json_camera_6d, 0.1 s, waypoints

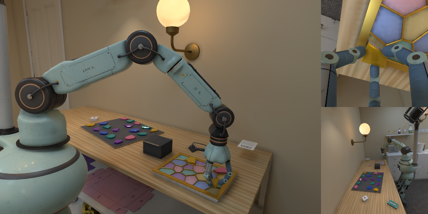R 200 274 747, -4 97 23, 71 -14 69, 32, tips 0 -25 146, 21 11 146, -20 12 146. Base. Camera 493, 2 -97 -23
{"arm": {"position": [0.200, 0.274, 0.747], "rotation": [-0.705, -0.188, 0.684, 0.708, -0.136, 0.693], "gripper": 0.032, "thumb": [0.000, -0.025, 0.146], "index": [0.021, 0.011, 0.146], "middle": [-0.020, 0.012, 0.146]}, "base": [0.000, 0.000, 0.000]}

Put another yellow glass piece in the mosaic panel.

{"arm": {"position": [0.200, 0.276, 0.748], "rotation": [-0.704, -0.184, 0.686, 0.709, -0.137, 0.691], "gripper": 0.017, "thumb": [0.000, -0.019, 0.144], "index": [0.010, 0.006, 0.142], "middle": [-0.010, 0.008, 0.142]}, "base": [0.000, 0.000, 0.000]}
